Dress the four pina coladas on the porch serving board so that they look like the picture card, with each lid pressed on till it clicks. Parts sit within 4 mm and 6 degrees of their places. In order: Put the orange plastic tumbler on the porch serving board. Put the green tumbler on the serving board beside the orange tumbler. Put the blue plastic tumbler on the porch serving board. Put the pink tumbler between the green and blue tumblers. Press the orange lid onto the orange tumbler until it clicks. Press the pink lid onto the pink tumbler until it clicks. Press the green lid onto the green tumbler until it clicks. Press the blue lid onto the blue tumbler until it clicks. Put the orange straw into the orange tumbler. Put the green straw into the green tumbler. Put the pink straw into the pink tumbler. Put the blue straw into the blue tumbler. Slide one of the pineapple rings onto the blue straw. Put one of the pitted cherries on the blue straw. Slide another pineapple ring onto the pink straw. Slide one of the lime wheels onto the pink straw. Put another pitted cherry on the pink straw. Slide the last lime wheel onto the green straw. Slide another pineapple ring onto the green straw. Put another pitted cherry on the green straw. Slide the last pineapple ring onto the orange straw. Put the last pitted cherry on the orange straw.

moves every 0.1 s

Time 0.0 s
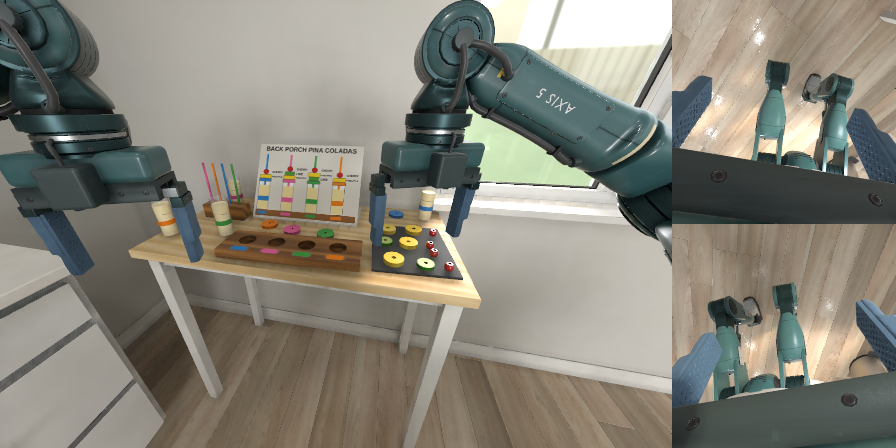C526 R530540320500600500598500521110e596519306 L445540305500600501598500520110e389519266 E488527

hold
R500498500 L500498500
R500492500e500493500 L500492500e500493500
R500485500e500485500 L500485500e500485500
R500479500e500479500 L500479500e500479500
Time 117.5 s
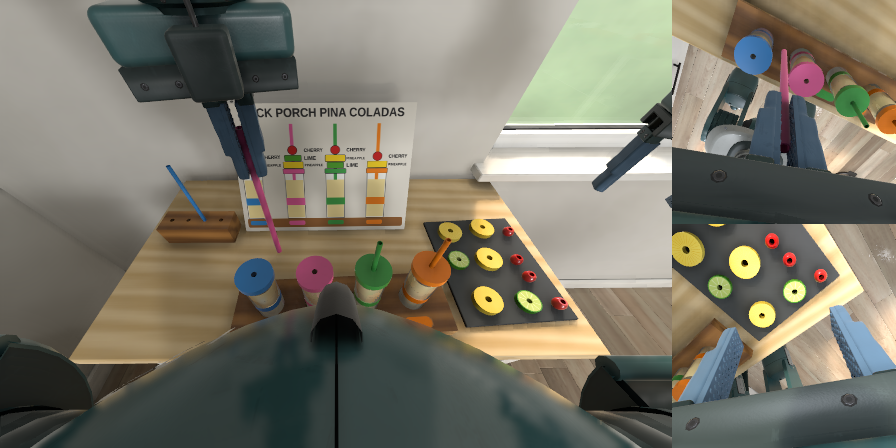C549 R605552309500600500591500458072e636531249 L481537299499600500596501527007e409487284 E500550

L536500482e529492511
L524501488
L513501494
L505500498
hold
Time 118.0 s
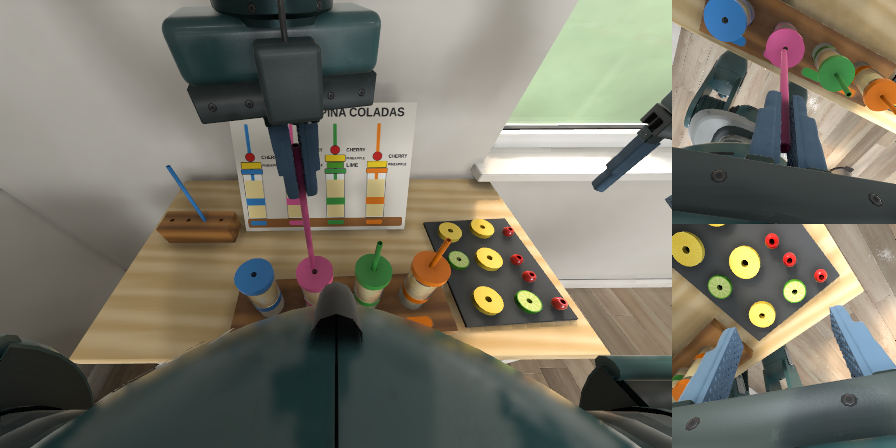C549 R605552309500600500591500458072e636531249 L494537292500600500596500527007e419484288 E500550

hold
L501503500
L502507500
L501509501
L500509501
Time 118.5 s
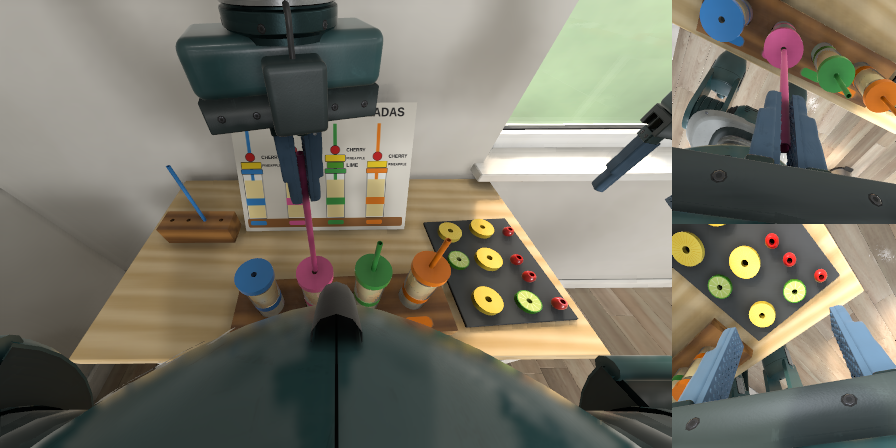C549 R605552309500600500591500458072e636531249 L495539292500600500596500527007e420485288 E500550

L500508500
L500507500
L500504500
hold
L500500500
hold
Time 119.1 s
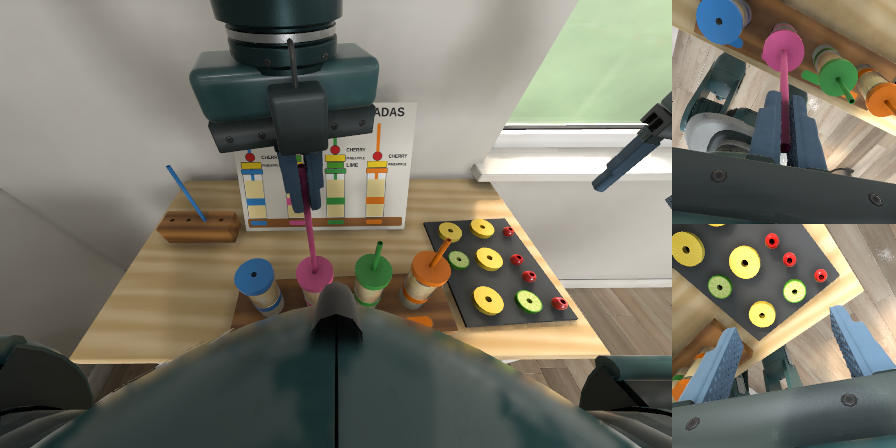C549 R605552309500600500591500458072e636531249 L495542292500600500596500527007e419486289 E500550

L500501500
L500507500
L500515500
L500528501e501506506
L500539501e502509508
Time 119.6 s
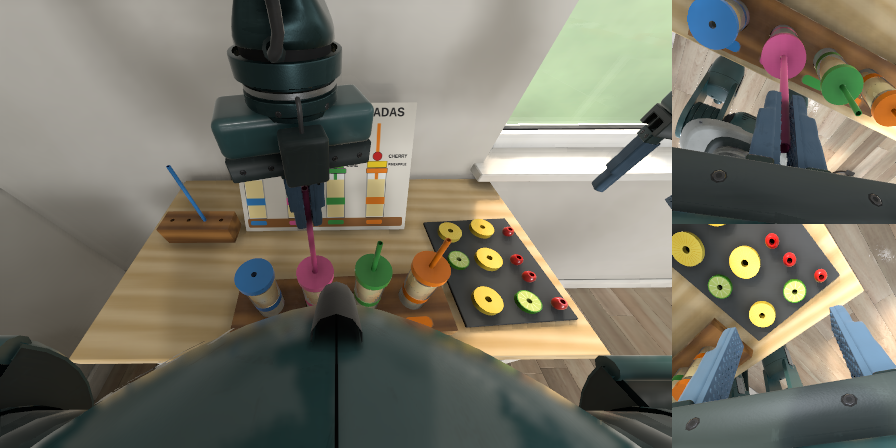C549 R605552309500600500591500458072e636531249 L495551293500600499596500527007e420488291 E500550

L500545500e504512511
L500544500
L500538500
L500531500
L500522500
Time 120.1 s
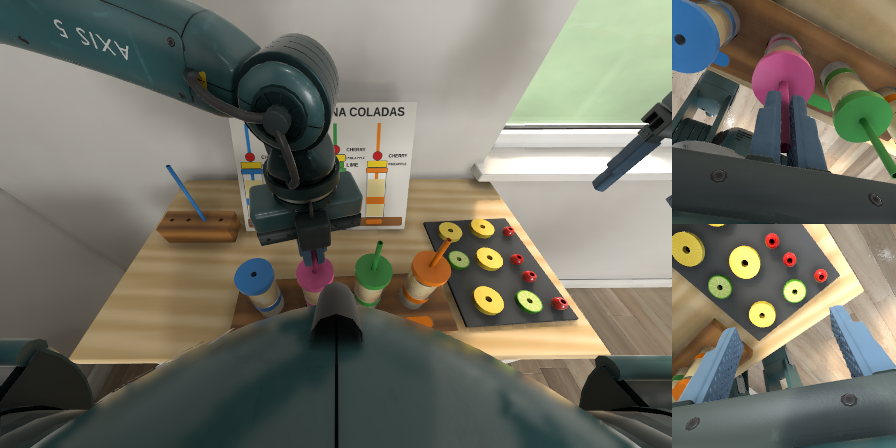C549 R605552309500600500591500458072e636531249 L495571292500600499596501526007e422494297 E500550

L500514500
L500507500
hold
hold
L500500500501500500515
hold
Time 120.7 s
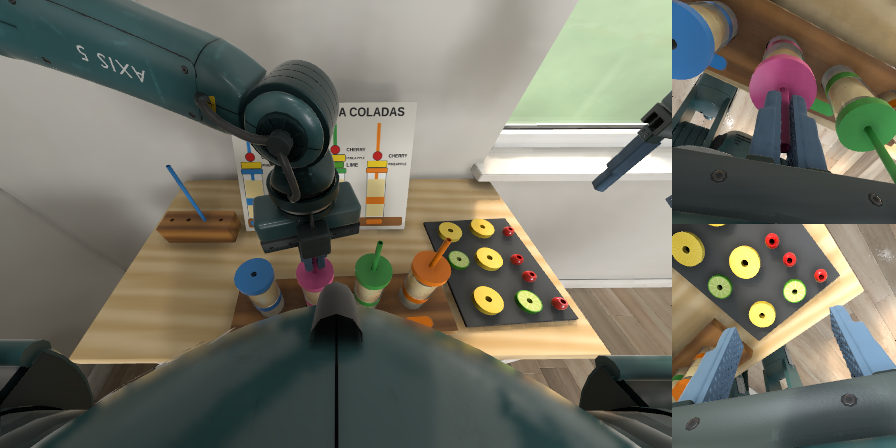C549 R605552309500600500591500458072e636531249 L495574293500600500596500526009e423496298 E500550

hold
hold
L500497501
L500491501
L500479500e496491493
